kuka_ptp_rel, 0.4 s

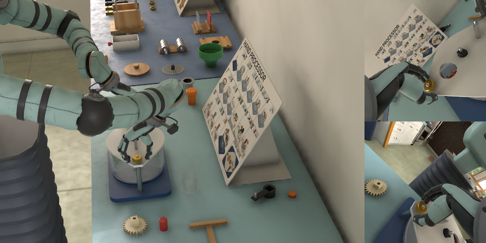R joints 71 28 -81 66 150 -118 -89, 415 -104 137, 0 0 -100, -100 3 0, 39, tips 13 14 104, 20 65 105, 6 65 105. L joints 45 43 -66 119 50 -100 110, 412 108 136, 0 0 -100, -100 2 0, 38, tips 13 -14 105, 20 -65 105, 6 -64 105. Torso joints 375. Base. Camera 401 -1394 1082, 9 83 -55, 99 -13 -4

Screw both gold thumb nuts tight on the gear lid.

R: PTP_REL {A1 -0.01, A2 -0.06, A3 0.01, A4 -0.15, A5 0.03, A6 -0.07, A7 -0.05}
R: GRIP(30.6)
R: SET_thumb({thumb_x -0.1, thumb_y 5.2, thumb_z 0.0})
R: SET_index({index_x 0.0, index_y -5.1, index_z -0.1})
R: SET_middle({middle_x 0.0, middle_y -4.1, middle_z 0.0})
L: PTP_REL {A1 0.07, A2 -0.03, A3 0.12, A4 -0.14, A5 0.33, A6 0.04, A7 -0.02}
L: GRIP(29.1)
L: SET_thumb({thumb_x -0.2, thumb_y -5.8, thumb_z 0.8})
L: SET_index({index_x 0.0, index_y 5.1, index_z 0.0})
L: SET_middle({middle_x 0.0, middle_y 4.1, middle_z 1.0})
